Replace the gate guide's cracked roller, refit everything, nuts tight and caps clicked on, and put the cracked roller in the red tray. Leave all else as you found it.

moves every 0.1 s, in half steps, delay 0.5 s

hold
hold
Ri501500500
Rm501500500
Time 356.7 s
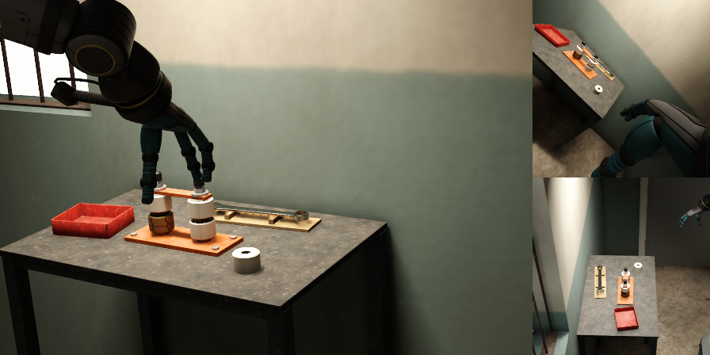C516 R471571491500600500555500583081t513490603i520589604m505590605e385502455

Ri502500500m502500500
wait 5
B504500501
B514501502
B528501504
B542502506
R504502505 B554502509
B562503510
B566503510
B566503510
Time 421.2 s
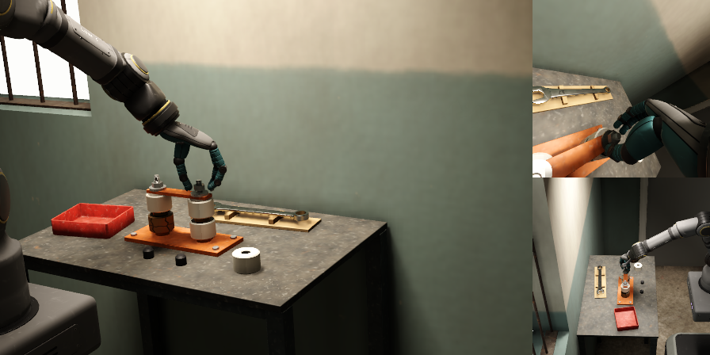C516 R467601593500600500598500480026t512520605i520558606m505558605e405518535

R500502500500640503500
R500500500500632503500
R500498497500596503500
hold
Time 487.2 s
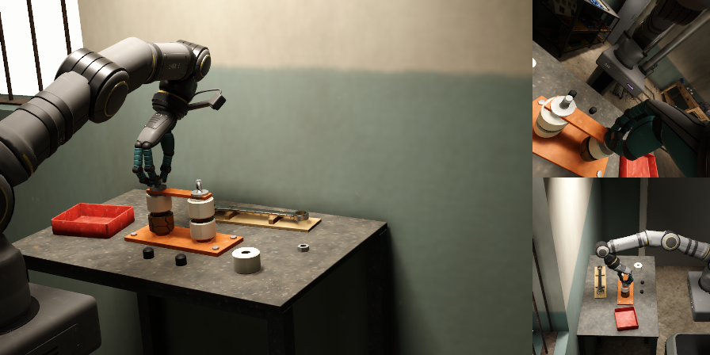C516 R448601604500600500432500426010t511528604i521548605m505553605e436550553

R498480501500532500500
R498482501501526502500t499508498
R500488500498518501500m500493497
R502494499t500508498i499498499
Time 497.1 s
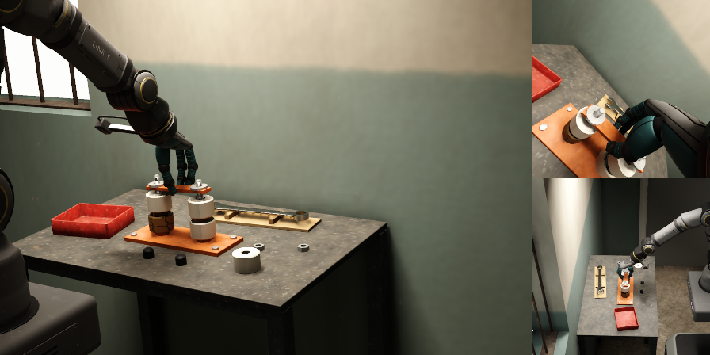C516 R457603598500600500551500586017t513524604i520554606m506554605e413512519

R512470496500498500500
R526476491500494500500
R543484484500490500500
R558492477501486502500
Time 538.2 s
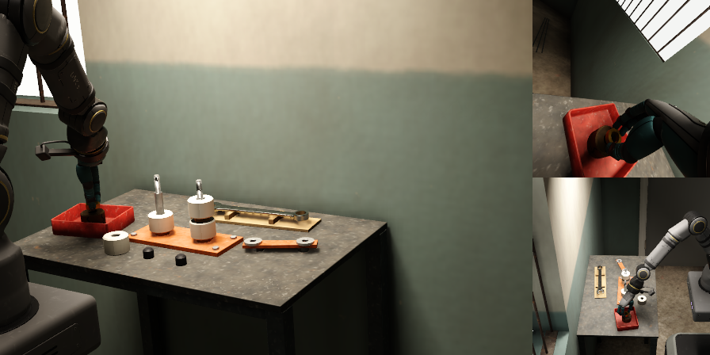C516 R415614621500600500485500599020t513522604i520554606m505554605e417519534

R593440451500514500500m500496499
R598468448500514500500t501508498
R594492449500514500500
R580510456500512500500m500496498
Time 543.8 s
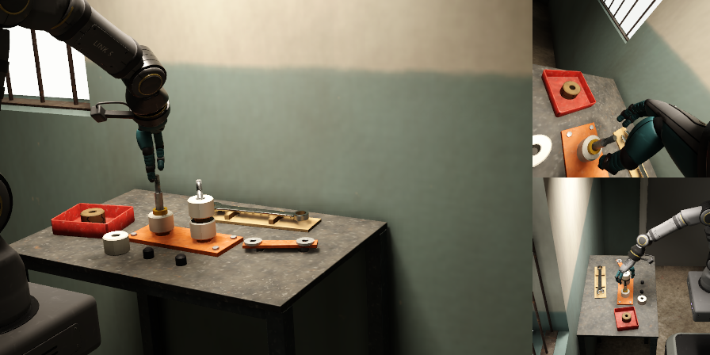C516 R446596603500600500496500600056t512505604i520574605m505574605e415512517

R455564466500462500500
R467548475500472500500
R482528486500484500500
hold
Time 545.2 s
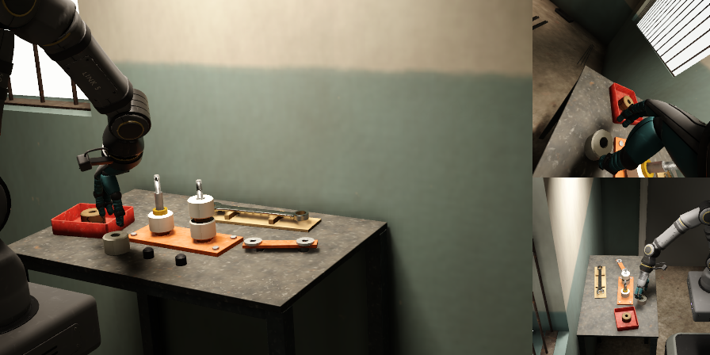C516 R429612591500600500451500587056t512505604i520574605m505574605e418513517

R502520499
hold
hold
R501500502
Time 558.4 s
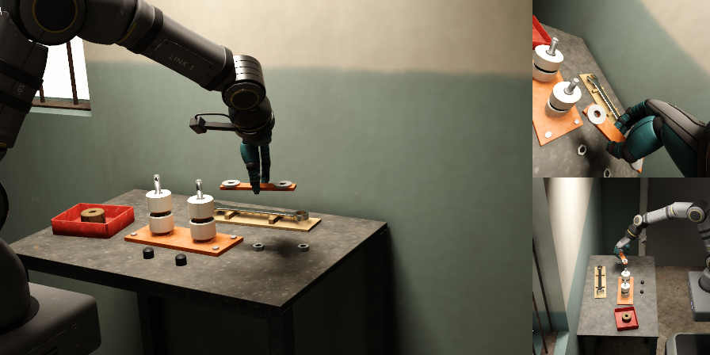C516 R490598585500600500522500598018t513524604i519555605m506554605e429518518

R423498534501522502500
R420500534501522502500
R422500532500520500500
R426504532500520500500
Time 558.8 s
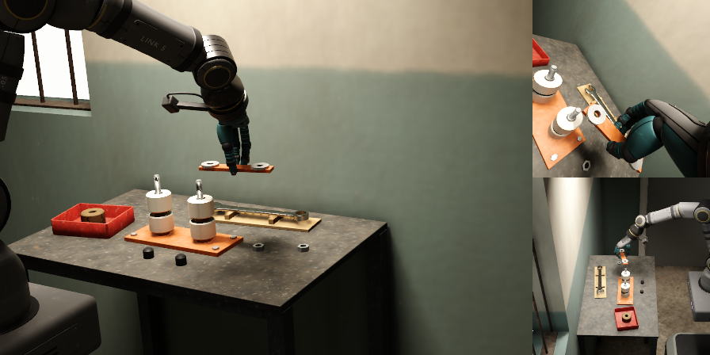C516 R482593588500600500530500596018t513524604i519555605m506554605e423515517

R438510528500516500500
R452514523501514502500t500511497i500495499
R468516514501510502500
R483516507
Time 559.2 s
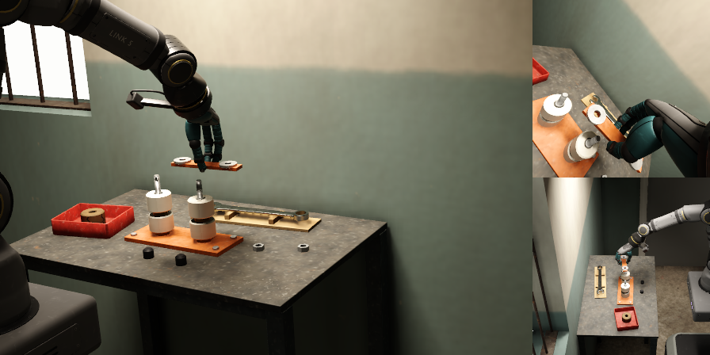C516 R469593594500600500541500591018t513524604i519555605m506554605e415512516

R492512503
hold
hold
R500498500
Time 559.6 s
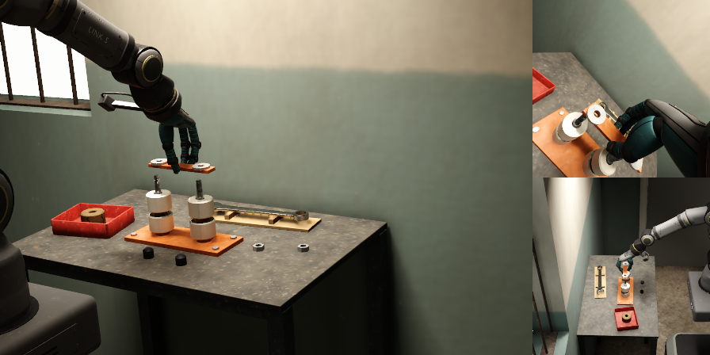C516 R459594598500600500549500587018t512524604i520555605m506554605e411511515

hold
hold
R502500499499502498500
hold
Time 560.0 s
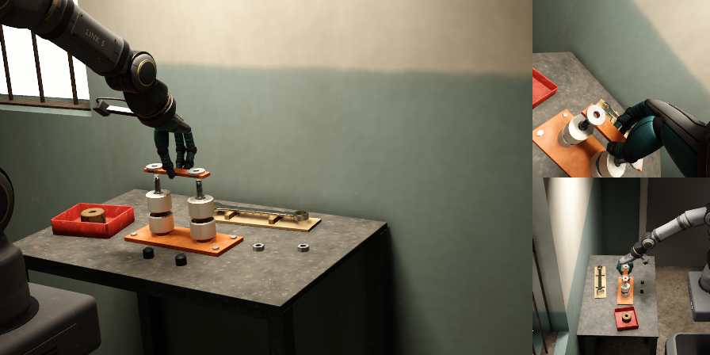C516 R457596599500600500551500586018t512524604i520554605m506555605e410511516

R502504499499504498500
R502506499499504498500
R502508499
R500510500
R500508500
R502506499
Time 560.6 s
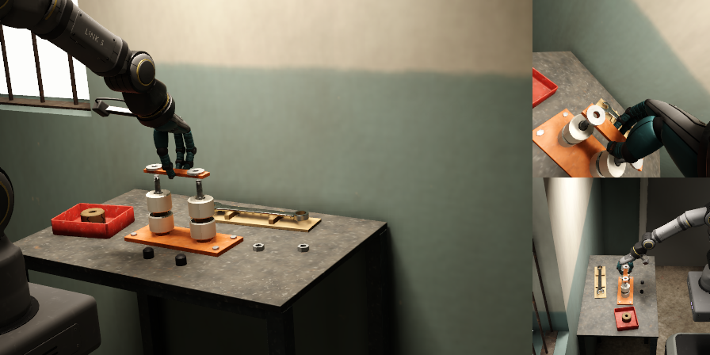C516 R457596598500600500552500586018t512524604i520554605m506555605e410511516

hold
R502502499
hold
hold
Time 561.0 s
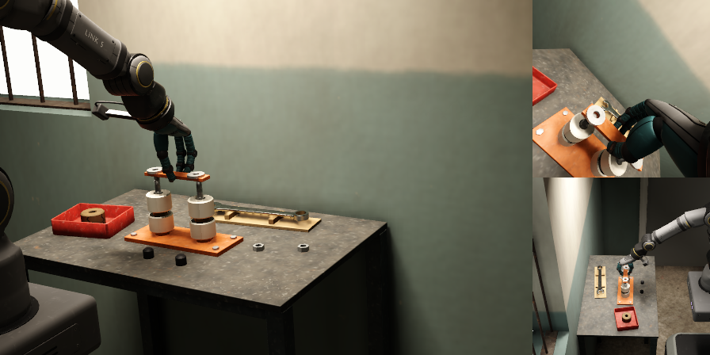C516 R457598598501600499553500585018t512524604i520554605m506555605e410512517

hold
hold
R501500502
R501502502501502502500t502511497m499494497
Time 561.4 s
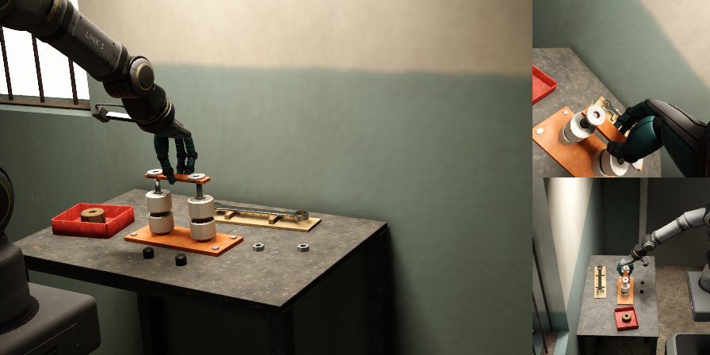C516 R457599598501600499553500585018t512524604i520554605m506555605e410512517

R503504500
R503508500
R502510499
R500516500
R500520500
R500524500
R500524500
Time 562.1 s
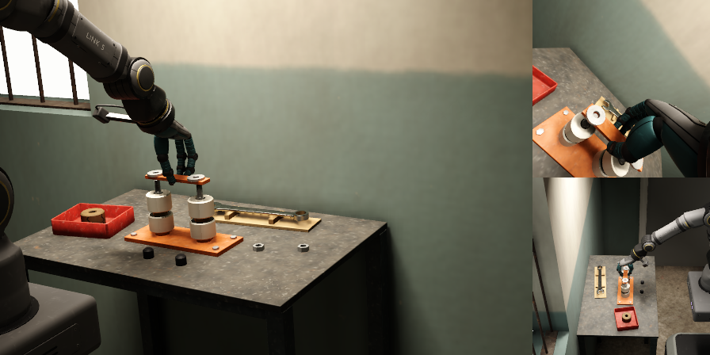C516 R457599598501600500554500584018t512524604i520554605m505554605e411512517

R502520499
R502514499
hold
hold
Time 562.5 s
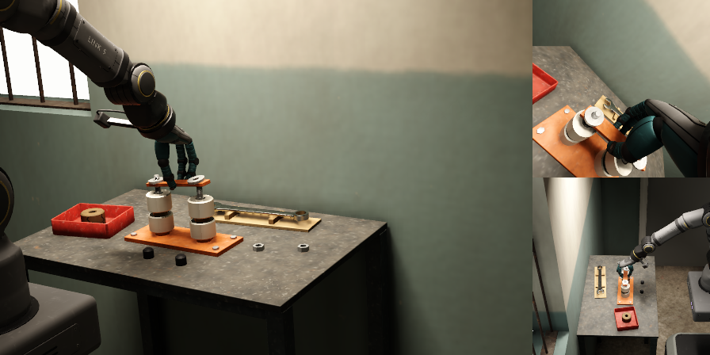C516 R457602598500600500554500584017t512524604i520554605m505554604e411512519

hold
hold
R501500502t501505499i500498500m500497500
Rt501500500i500499500m500499500
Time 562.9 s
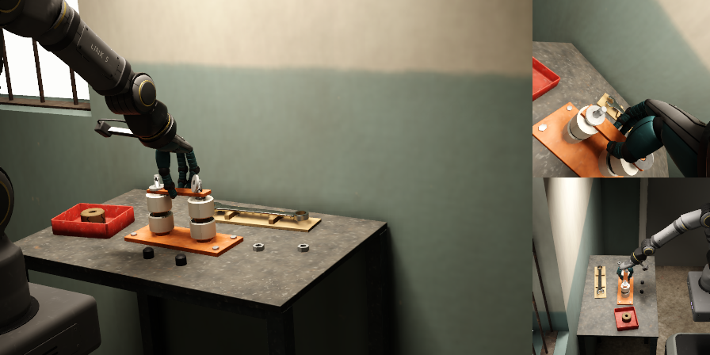C516 R457605598500600500554500584018t512524604i520554605m505554604e412513520

Rt500499500i500501500m500501500
Rt500498500i500502500m500502500
Rt500498500i500503500m500503500
Rt500498500i500503500m500503500
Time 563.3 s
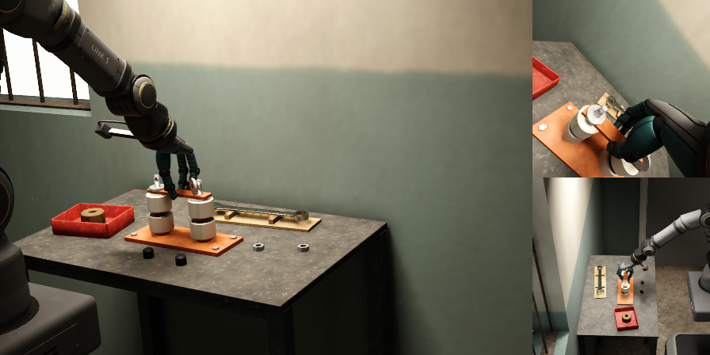C516 R457606598500600500554500584018t512524604i520554605m505554604e412513520

Rt500495500i500506500m500505500
hold
Rm500504500
hold
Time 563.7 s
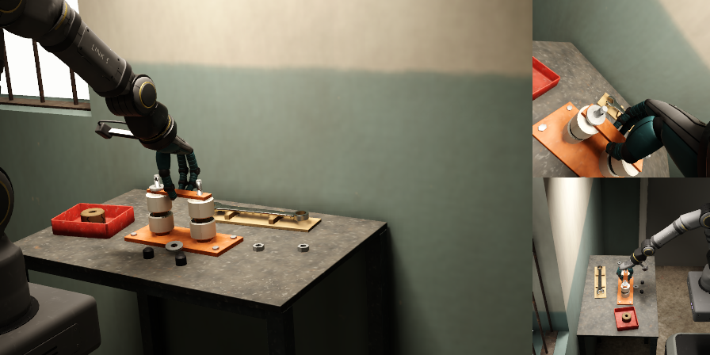C516 R457606599500600500554500584021t512522604i520556605m505556605e412513521

hold
hold
hold
hold
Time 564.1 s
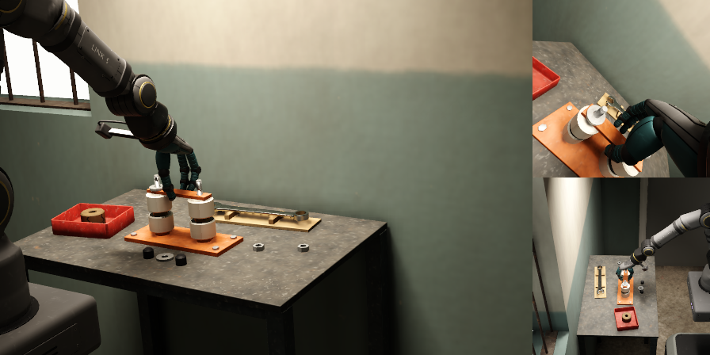C516 R457606599500600500554500584030t512518604i520561605m505561605e412513521

R502496499
R502490499
R502478499
R500462500
R503452500500498500500
R508448497500496500500
R526454491500490500500
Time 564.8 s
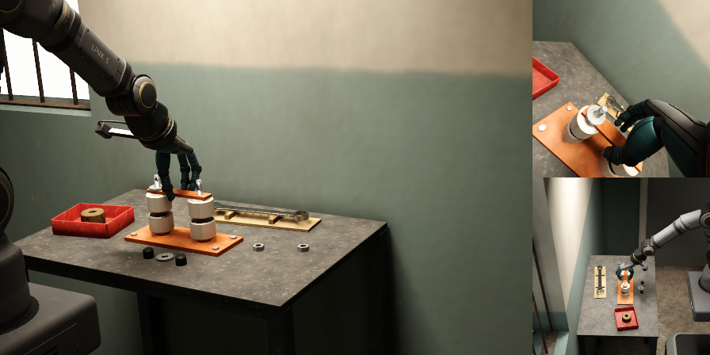C516 R457606598500600500554500584033t512517604i520562605m505563605e412513521

R549464482498482501500
R573480474500472500500
R592498467500464500500
R602518463500458500500
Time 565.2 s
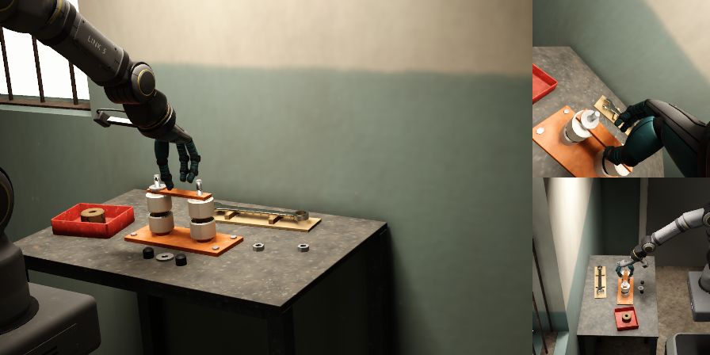C516 R457600598500600500553500585033t512517604i520562605m505563605e411512518

R606534462500456500500
R603548462500456500500
R602556463502458499500
R599562462502460499500
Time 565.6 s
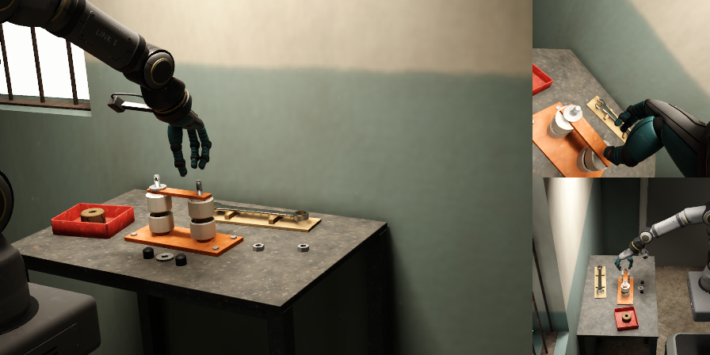C516 R465594595500600499544501590033t512517604i520562605m505563605e412512516

R599564462502460499500
R597562463500460500500
R594560466500462500500
R580552471500468500500
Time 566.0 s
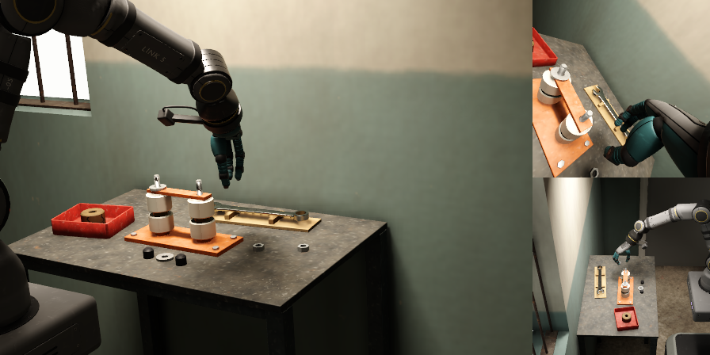C516 R482600589500600499522501598033t512517604i520562605m505563605e425516518

R562542477500474500500
R540526483
R521514492499492498500
R508504497
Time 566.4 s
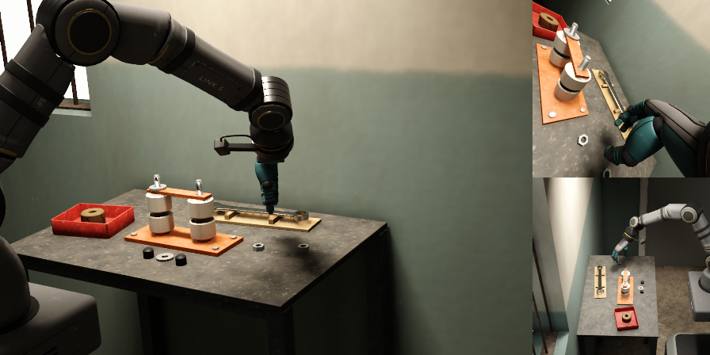C516 R500611583500600500496500600033t512517604i520562605m505563605e445529520

hold
hold
hold
hold
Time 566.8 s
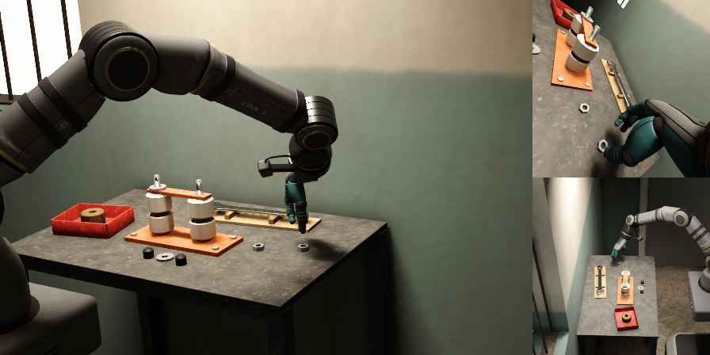C516 R508617580500600500485500599033t512517604i520562605m505563605e452537520

hold
R498500501
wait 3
R500498500
hold
R500500500
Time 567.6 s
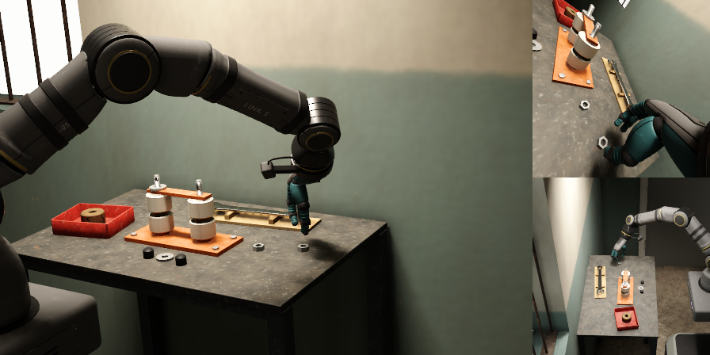C516 R509617580500600499484501599033t512517604i520562605m505563605e453538520

R500510500
R503522500
R503538500
R503546500
R500544500
R500532500
R500518500
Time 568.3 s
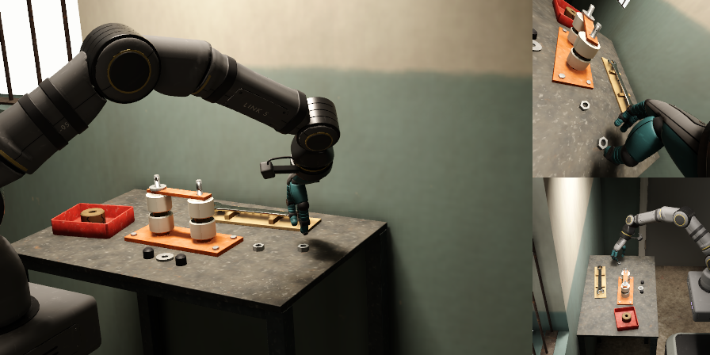C516 R508617580500600500484501599033t512517604i520562605m505563605e453538520

hold
hold
hold
R500502500500500500500t501505500i500494500m500495500
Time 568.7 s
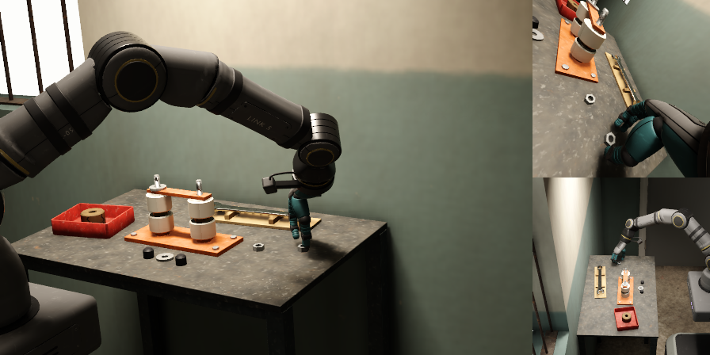C516 R509624580500600500484501599033t512517604i520562605m505563605e455541521

Rt501511500i500489500m500489500
Rt500512500i499488500m500489500
Rt500508500i499491500m500492500
Rt500503499i499497499m500499499
Rt501504499i499497499m500499499
Rt501505498
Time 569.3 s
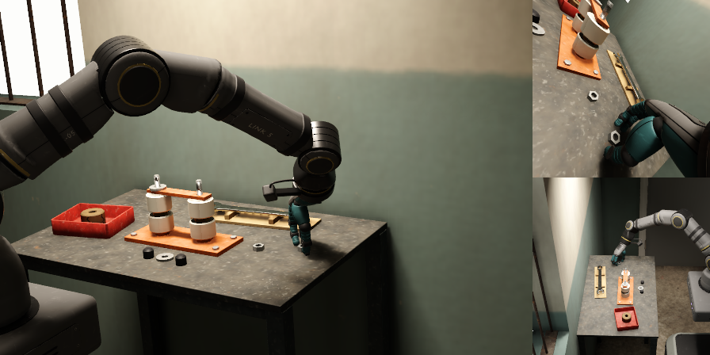C516 R509626580500600500484500599032t512517604i521562605m505562605e456542521

R500500500500498500500t501506498i500496499m500496499
R500498500
R498496501500496500500t500505499
R496492501500494500500i499496499
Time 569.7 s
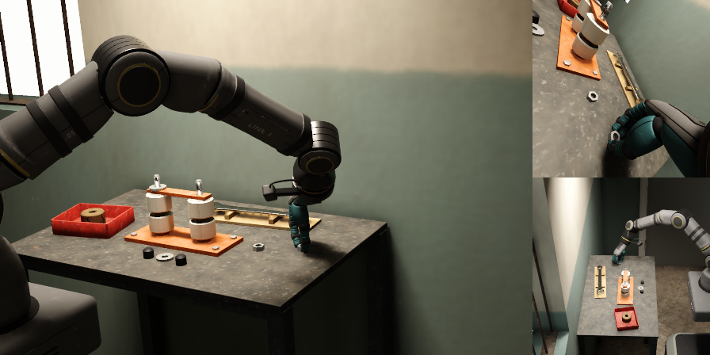C516 R509626580500600500484500599014t513526605i520553606m505553605e456542521

R494486502500492500500
R484472505500480500500
R468450511500460500500
R449428518500438500500
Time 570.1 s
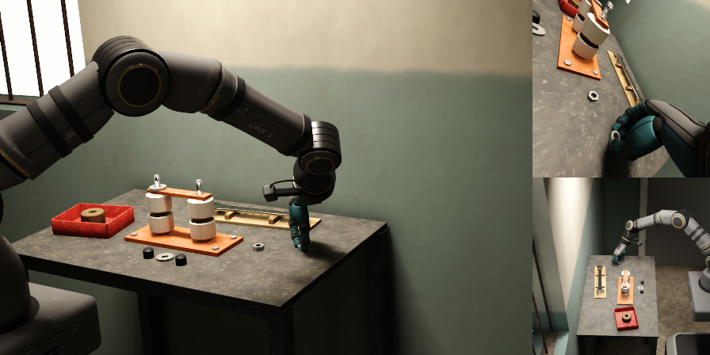C516 R509626580500600500484500599012t513527604i520552605m505552605e456542521

R434414521500418500500
R425406523498408501500
R422402525498402501500
R422402525498400501500
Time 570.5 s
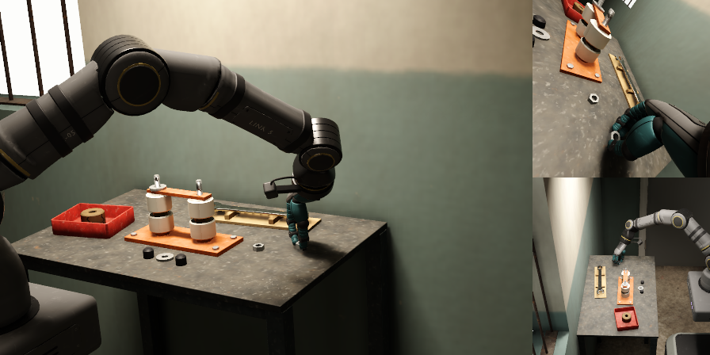C516 R507623580500600500477500597013t513526604i520552605m505552605e455541521

R419402525500400500500
R419414525500398500500
R416434524498396501500
R416466527498394501500
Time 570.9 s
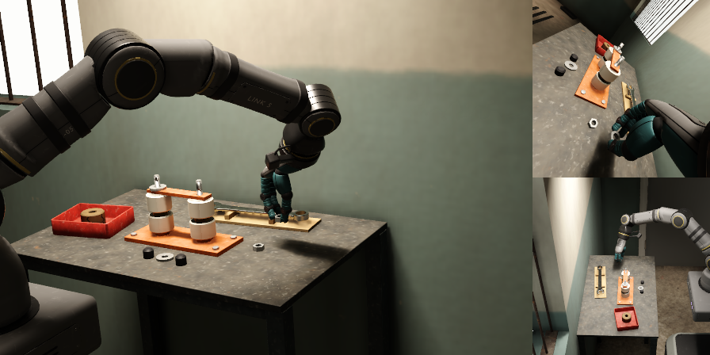C516 R498611583500600500442500582013t513526604i520552605m505552605e453540523

R416500527498394501500
R423520524498406501500
R439526518498426501500
R459520512498450501500
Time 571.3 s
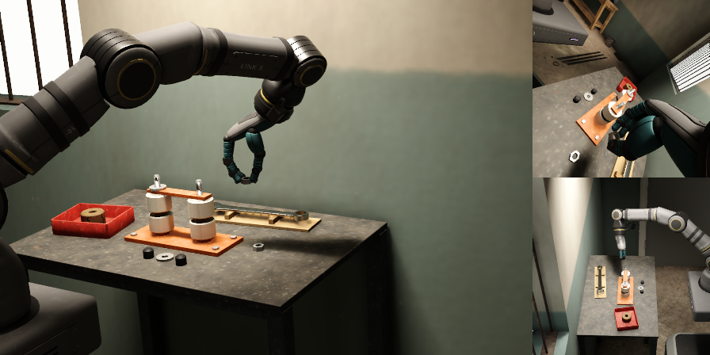C516 R485596587501600501408500538013t513526604i520552605m505552605e451541530

hold
hold
hold
hold
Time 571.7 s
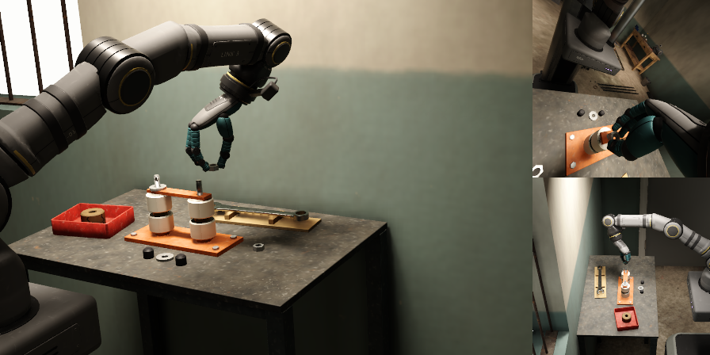C516 R470593592500600500403500474013t513526604i520552605m505552605e445545541

hold
hold
R502500499
hold
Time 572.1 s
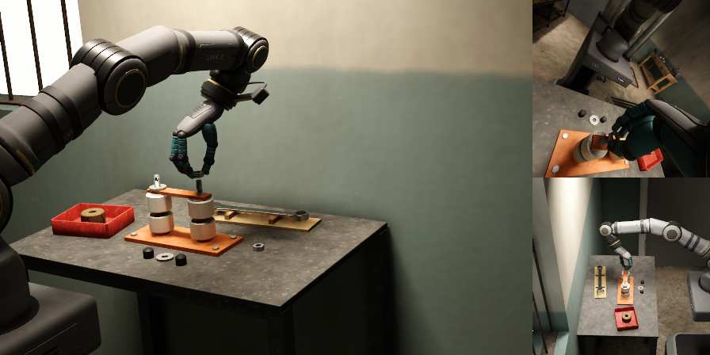C516 R467595593500600500409500459013t513526604i520552605m505552605e444546543

hold
R500502497
R500504497
R500508497
R502510499
R500512500
R500510500
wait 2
